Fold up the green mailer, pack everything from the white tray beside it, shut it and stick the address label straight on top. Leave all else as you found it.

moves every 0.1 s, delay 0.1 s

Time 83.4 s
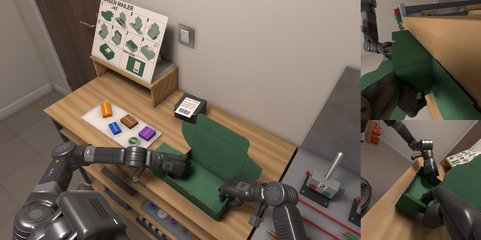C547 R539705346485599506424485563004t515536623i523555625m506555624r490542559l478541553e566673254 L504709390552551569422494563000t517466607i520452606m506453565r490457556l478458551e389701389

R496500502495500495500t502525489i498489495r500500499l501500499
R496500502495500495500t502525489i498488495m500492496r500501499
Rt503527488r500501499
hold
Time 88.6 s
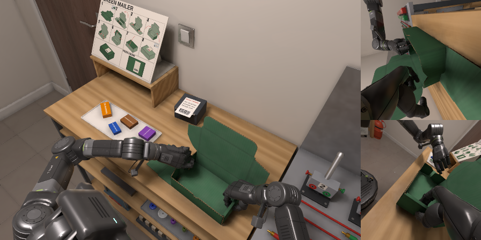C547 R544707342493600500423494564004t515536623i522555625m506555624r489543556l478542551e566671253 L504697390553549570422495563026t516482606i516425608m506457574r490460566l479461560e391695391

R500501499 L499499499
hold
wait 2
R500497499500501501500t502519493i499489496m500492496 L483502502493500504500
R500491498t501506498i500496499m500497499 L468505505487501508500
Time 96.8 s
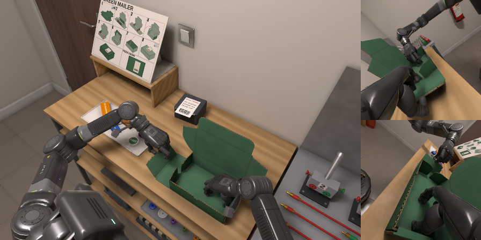C547 R532712352500600501427500568053t515513624i524582626m506581625r490540566l479539560e564670262 L480703391523596484422529556024t516480605i516425607m506457574r490460566l479461560e385692391

L494496505500501501500t499500500
L487506510503500504500
Rt500508500i500501501 L484518511504500506500t500501501
Rt500507500i500500501 L486525511505500507500t500501501
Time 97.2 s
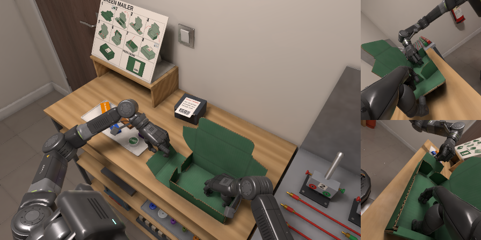C547 R532712352500600501427500568052t515515624i524582625m506581625r490540566l479539560e564670262 L479702392523596483422528556023t515479605i516425607m506457574r490460566l479461560e384691392

L490528507504500505500t501502501
Rt500506500 L496529504502500502500
Rt500505500 L500524499500500499500
L505514496498500497500
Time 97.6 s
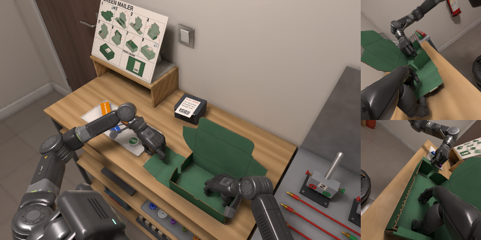C547 R532712352500600501427499568051t515515624i524581626m506580626r490540566l479539560e564670262 L474712396517598488420520557025t516481606i516425607m506457574r490460566l479461560e381693390

Ri501500500 L509501493497500496500
Rt500504500 L511493492497500496500
L510485492495500493500
Rm500502500 L509477494492500489500e499502499
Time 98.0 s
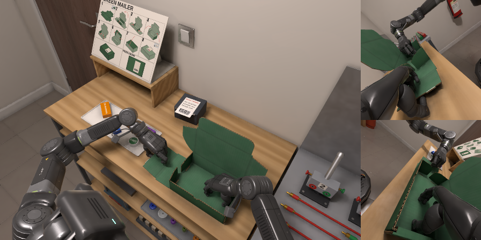C547 R532712352500600501427500568051t515515624i524581626m506580626r490540566l479539560e564670262 L477715394521597485421525556025t516481606i516425607m506457574r490460566l479461560e382695390

Rt500504500 L507471495489500485500e497503498
Rt500503500i500499499 L508466495488500484500e498504498
L510466492490500486500
Ri500499500 L513465490492500488500
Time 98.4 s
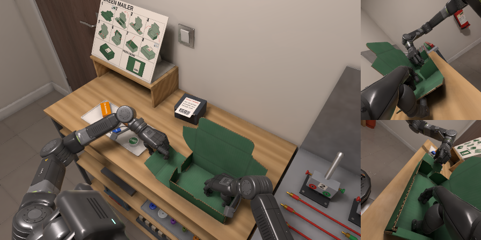C547 R532712352501600501427500568051t515515624i524581625m506580625r490540566l479539560e564670262 L480705391537589474427545552026t516481607i516425607m506457574r490460566l479461560e381696389

Rt500503500 L516467487494500492500
Rt500503500m501502501 L519469485
L523472483500500500500
Rt500502501 L526476481502500502500
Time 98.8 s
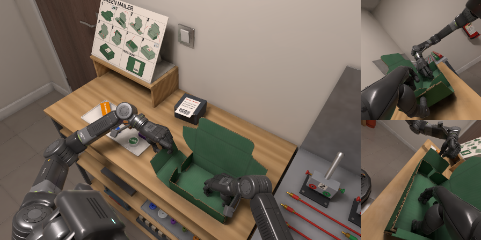C547 R532712352501600500427500568051t515514624i524581625m506580625r490540566l479539560e564669262 L486692387547582467433557548026t516482607i516425607m506457574r490460566l479461560e385697390

Ri499499501 L523483483502500503500
L514491489
Rm500502501
Rt500501500m500502501 Lt500500499
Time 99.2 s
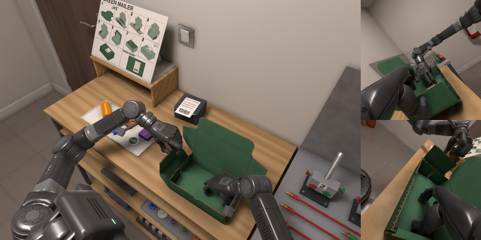C547 R532712352501600500427500568051t515515625i524580625m507580625r490540566l479539560e564669262 L494686381544584468432554549026t516482607i516425607m506457574r490460566l479461560e393693392

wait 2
Rt500501500 Lt501500500
hold
L501501499
hold
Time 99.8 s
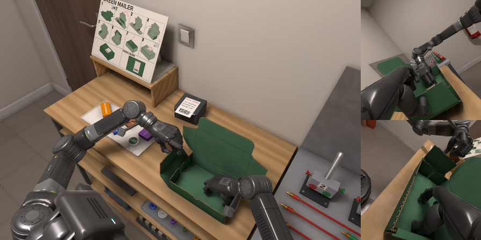C547 R532712352500600501427500568051t515514625i524580626m507580625r490540566l479539560e564670262 L494685381544584468432554549026t517482606i516425607m506457574r490460566l479461560e393693392

Rt501500500m499502501 Lt501500500
hold
hold
Rt501500500 L512496491501500501500e509491503
Rm500503501 L524492483502500503500e521488504
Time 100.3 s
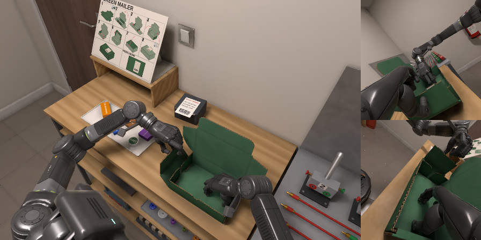C547 R532712352500600501426500568051t515514624i523580626m506580625r490540566l479539560e564670262 L494686381544584468432554549026t517482606i516425607m506457574r490460566l479461560e393693392

L533492476503500504500e530486503
L534496475504500504500
Ri500501500 L532501476504500504500
L529504478503500504500t499499500
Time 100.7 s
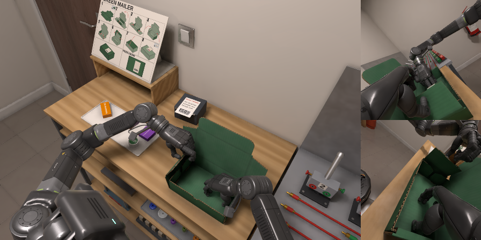C547 R532712352500600501426499568051t515514624i523580626m506580625r490540566l479539560e564670262 L506684373540587472429549551026t518482606i516425607m506457574r490460566l479461560e402689393

Ri501501500 L522506484
L510504492501500501500t499499500
L488498509t499500500
Rt501499501 L468492523
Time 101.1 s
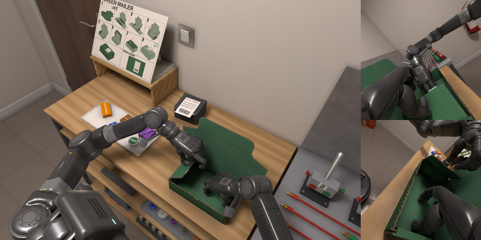C547 R532712352500600501426500568052t515514624i524580625m506581625r490540566l479539560e564670262 L512686368537589473428545552025t517481606i516425607m506457574r490460566l479461560e410687392

L461494529t499500501e466499503
L466500524e470500502
L472505520
L473506519500499501500
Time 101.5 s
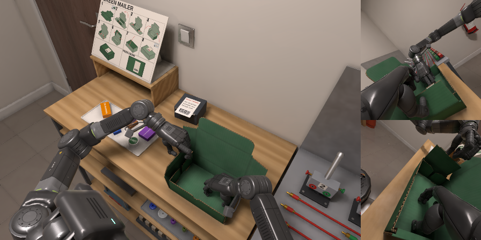C547 R532712352501600501427500568051t515514624i524580625m506580625r490540566l479539560e564670262 L499684378537589474428546552025t515481607i516425607m506457574r490460566l479461560e400687393

Rt501498500 L468505523500496501500
L462503528501493502500t501500500
L457502532501490501500
L455501533501490501500e455495492
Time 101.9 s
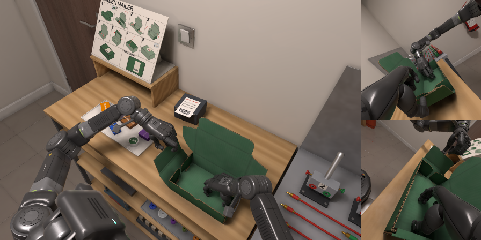C547 R532712352501600501427500568052t515514624i524580625m507580625r490540566l479539560e564670262 L486686387538590476424544548025t516481607i516425607m506457574r490460566l479461560e389689393

L457503532499490500500e456496490
Rt501498501 L462505528499492499500
Rm499503501 L477506517499495499500
L491503507
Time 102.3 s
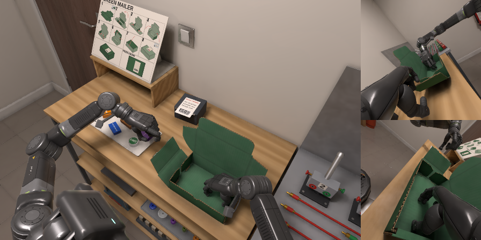C547 R532712352501600501427500568052t515514624i524580625m506580625r490540566l479539560e564670262 L471688399541589481419545538025t516481607i516425607m506457574r490460566l479461560e372687389

Ri500501501 L500500500
hold
hold
Ri500502500 Lt500501500i500498502m500500501
Lt501505508i500492511m499499512
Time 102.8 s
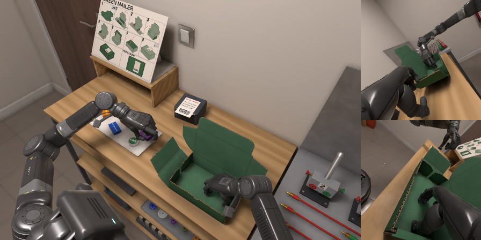C547 R532712352500600501427500568052t515514625i524580626m506581625r490540566l479539560e564670262 L470688399541589481419546537025t516481607i516425607m506457574r490460566l479461560e370688388

Lt501515515i501481516m498490532
Lt499524515i505475513m499462547
Rm501502500 Lt499525508m501441537
Lt501516502i506493502m502456518
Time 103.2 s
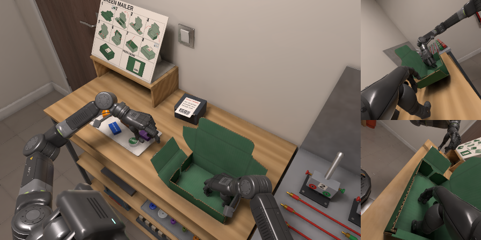C547 R532712352501600501427500568052t515514625i524580625m506581625r490540566l479539560e564670262 L469688399541589481419545537055t517496622i518405624m504446608r490460566l479461560e370688388

Rt501497500m501502501 Lt499507499i504497500m502474501
Li502497499m500489499
Rm500501501
Ri500503500 L496508499498499498500t499495501i500507500m500509500
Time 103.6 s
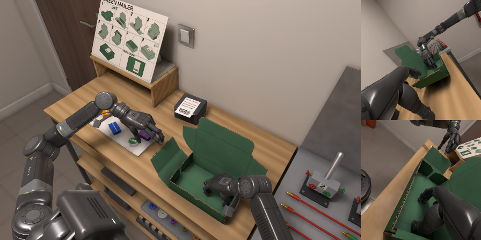C547 R532712352501600501427500568052t515513624i524580625m506581625r490540566l479539560e564670262 L470688399541589481419545537096t516512623i524396625m506397625r490460566l479461560e370688388

L487525499494498495500t500489501i500513501m500513500
Rm500501501 L485538498493498493500t500485501i500515501m500512500
Ri500503501 L492540496494498495500t500487500i500514500m500511500
L503532493497499497500t500488500i500513500m500512500
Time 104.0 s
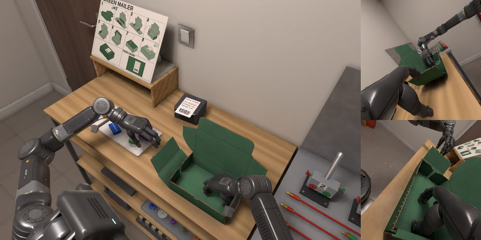C547 R532712352501600501426500568052t515513624i524580625m506581625r490540566l479539560e564670262 L466696399546586477421552533079t515501624i524407625m506407625r490460566l479461560e363691385

Rm500501501 L511522490t500496500i500502500m500502500
L512512491t500485499i500506500m500506499r500500498l500500498e502503500
Lt500496500i500502500m500504500r500499500l501500500
Ri500504500 Lt500499500i500501500m500501500r500500501
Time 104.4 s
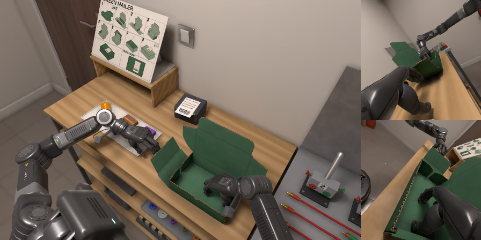C547 R532712352500600501426499568052t515513624i524580626m506581625r490540566l479539560e564670262 L468705396549584475422555531059t515490624i524417625m506415625r490460566l479461559e362695383

Lt500489499i500507500m500506500r500500499l500500499
Rm500500501 Lt500501500i500501500m500501500r500500501l500500501
Lt500502500
Li500497500r500500501l500500501
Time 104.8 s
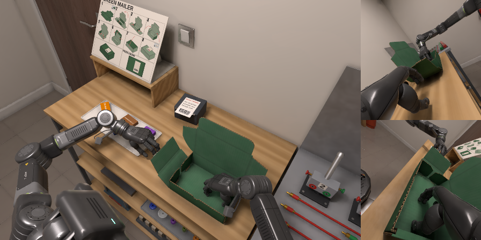C547 R532712352500600501426500568052t515513624i524580625m506581625r490540566l479539560e564670262 L469706396549584475422555531043t515481624i524423625m506421625r490460565l479461559e362694383

hold
Rm500500501 Li500499500
Ri500505501
Rm500499501
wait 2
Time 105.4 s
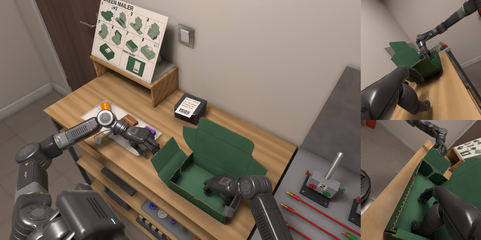C547 R532712352500600501426499568052t515513624i524579626m506581625r490540566l479539560e564670262 L469706396549584475422555531052t515487624i524420625m506420625r490460566l479461560e362694383

L508489495500501499500
Ri500506500m500499500 L515480490499502498500
L521474485499503498500
L523475484499503498500
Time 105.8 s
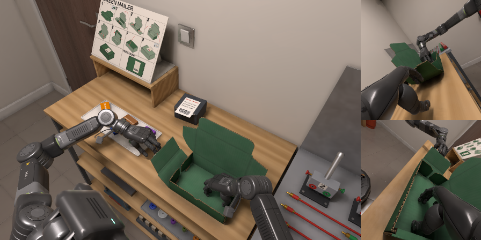C547 R532712352500600501426499568052t515513624i524579626m506581626r490540566l479539560e564670262 L471702395550583474423556532052t515487624i524420625m506420625r490460566l479461560e364694384

Rt501498501 L524478483500503499500
Ri500506500 L526481482501503501500
L528485481502504503500
L531487480502506505500e535491512
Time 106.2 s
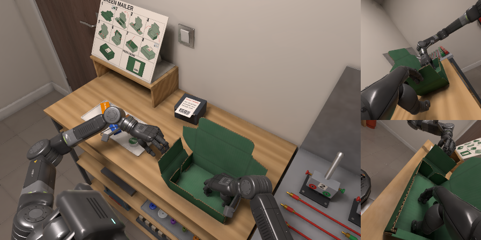C547 R532712352501600501426500568052t515513625i524580625m506581625r490540566l479539560e564670262 L480694389549582472425557534052t515487624i524420625m506420625r490460566l479461560e372694387

L531489481503508506500m500499501
L531492481504510508500
Rm501498500 L530497482506509509500
L528501483506508509500
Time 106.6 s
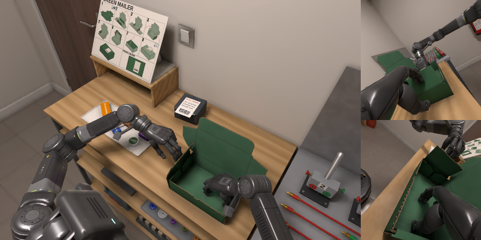C547 R532712352501600501426500568053t515513625i524581625m506581625r490540566l479539560e564669262 L491690382540587471425549544052t515487624i524420625m506420626r490460566l479461560e387691392

Rt500498500 L523505486506506509500
L518508488506504508500
L514512490506502508500
Rm500498500 L512513491506501507500m501496500
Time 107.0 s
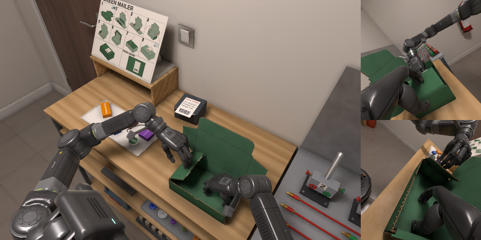C547 R532712352501600500426500568052t515513625i524581625m507580625r490540566l479539560e564669262 L499692377527593474424537554051t515487624i524420625m506422625r490460566l479461560e401687393

L510515493504500506500
L507515495503500505500m501496500
Ri501504501m499499501 L504511497502500503500m500497501
hold
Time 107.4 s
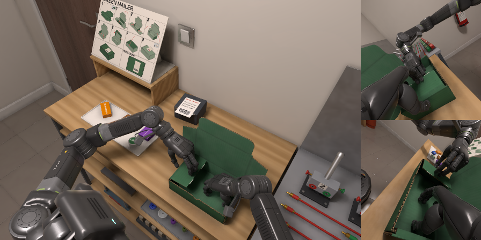C547 R532712352501600501426500568052t515514624i523581625m507580625r490540566l479539560e564670262 L503697374519596480422528556052t515487624i524420625m507420625r490460566l479461560e405686393

Ri501503501
Rt500497500
Ri501503500
L500501500t500495500i500505500m500504500
L501502500501500501500m500505500e500496501
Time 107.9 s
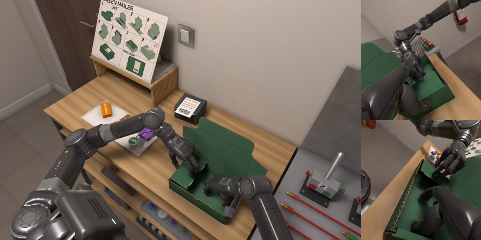C547 R532712352500600501427499568052t515513624i524581626m506580625r490540566l479539560e564670262 L503698374518596480422526556053t515487624i524420625m507418625r490460566l479461560e406686393

L500504500502500502500t500499500i500505500
L500505500502500503500t500501500i500505500m500505500
Ri501503500m499500500 L499506501502500504500i500505500m499505500
Rt500497501 L498506501502500504500i500505500m500505500
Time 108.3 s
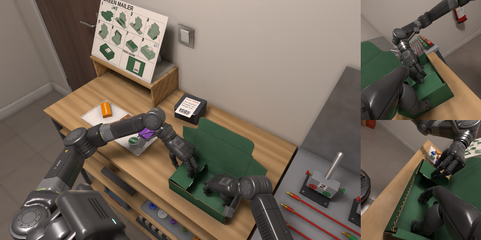C547 R532712352500600501427499568052t515513624i524581625m506580625r490540566l479539560e564670262 L503700374516597482421523557048t515486624i524426625m507421626r490460566l479461560e406685393

Rm499501500 L498506501503500503500i500502500m500502500
L498507501503500503500t500492499i500503499m500503499r500500499l500500499
Ri501502501 L498506502r500500498l500500498
Rm500501501 L497506502502500503500t500492499i500504499m500503499r500500498
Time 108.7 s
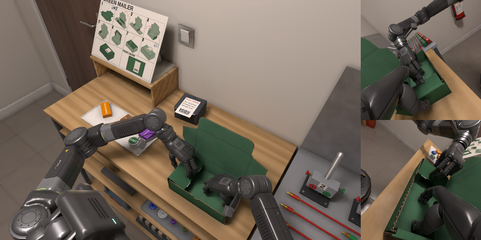C547 R532712352501600500427500568052t515514624i524581625m506580625r490540566l479539560e564670262 L502702375512598485420518558042t515484624i524428625m507425625r490460566l478461559e406684393

Ri501501501 L497507502i499505499m500504499r500499498l501500498
Rt500496501 L497507502502500503500t500496500
Rm501501500 L497506502
L497504502t500498500i500504500r500500499
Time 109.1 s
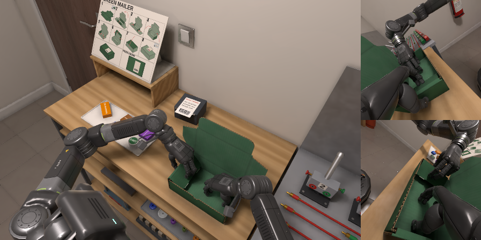C547 R532712352500600501427500568052t515514625i524581626m506580626r490540566l479539560e564670262 L501704375509599487420515558035t515478623i523429625m507427625r490459563l479461557e406684393

Ri500501500 L497503502
L497503503m500501500
Rt500495500 L497502502t500497500i500506499m500503500
Ri500500499 L497502502501500501500
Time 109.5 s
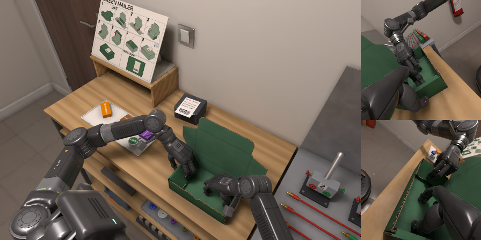C547 R532712352501600500427500568052t515514625i524581626m506581625r490540566l479539560e564669262 L500705376508599488420514558034t515477623i524429625m507428624r490459563l479461557e405685393

L498501501502500502500t500497500i499507499m500503500
Rt500495500m500499500 Lt500498500i499507499m500503500
Rt500495500i500500501 L499501501501500502500
Ri500499501m500500501
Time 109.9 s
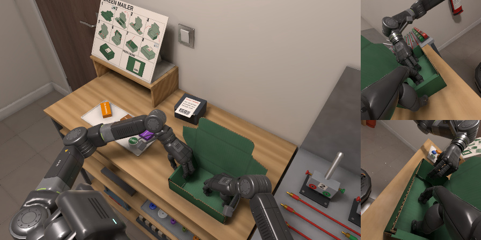C547 R532712352501600500427501568053t515513625i524581625m506580625r490540566l479539560e564669262 L499706376507599489419512558029t515474623i524431626m507430625r490459562l479461557e405684394

hold
R500500500500500500500 L500499500500500500500t500498500i500507499m500504499
hold
Rt500497500 Lt500498500i499507499
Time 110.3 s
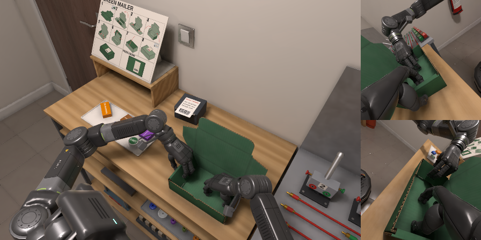C547 R532712352501600500427500568055t515511625i524581626m506581625r490540566l479539560e564670262 L499706376506599490419511558025t516473623i524433625m507432625r490459562l479461557e406684394

Rt500502500 Lt500497500i499506499m499503500
Rt500504500 Lt500495499i499506499
L499500499t500493499i499507499m500504500l500499499
R500507497499500500500 Lt501492498i499508499m500504499r500500499
